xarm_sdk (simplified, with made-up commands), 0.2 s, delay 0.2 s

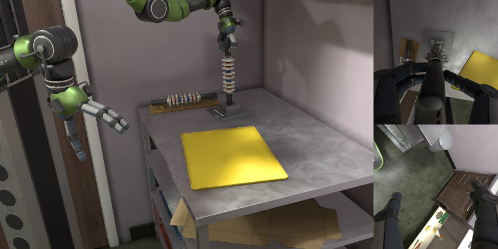R 304 -238 1079, 57 -6 -82, 82 -7 57, 126, tips 0 -75 146, 12 74 147, -12 74 147. L 488 650 1081, -1 5 -100, 57 -82 -5, 20, tips 0 19 128, 12 -18 130, -12 -18 130. Base. Camera 699 -939 1435, -24 89 -39, 97 22 -7
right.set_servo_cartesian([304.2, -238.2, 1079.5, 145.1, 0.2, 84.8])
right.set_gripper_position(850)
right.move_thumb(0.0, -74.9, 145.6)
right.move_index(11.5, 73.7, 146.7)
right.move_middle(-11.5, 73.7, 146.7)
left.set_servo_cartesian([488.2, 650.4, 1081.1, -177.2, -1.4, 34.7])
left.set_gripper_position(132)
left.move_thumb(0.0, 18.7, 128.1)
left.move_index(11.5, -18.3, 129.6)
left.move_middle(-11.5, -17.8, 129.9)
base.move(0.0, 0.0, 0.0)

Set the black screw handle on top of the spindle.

right.set_servo_cartesian([304.5, -237.8, 1079.6, 145.1, 0.2, 84.8])
right.move_index(11.5, 73.6, 146.8)
right.move_middle(-11.5, 73.6, 146.8)
left.set_servo_cartesian([487.9, 648.4, 1079.7, -178.0, -0.9, 24.4])
left.set_gripper_position(32)
left.move_thumb(0.0, 13.6, 126.2)
left.move_index(11.5, -13.0, 127.7)
left.move_middle(-11.5, -12.8, 128.0)
base.move(-0.1, -0.1, 0.0)
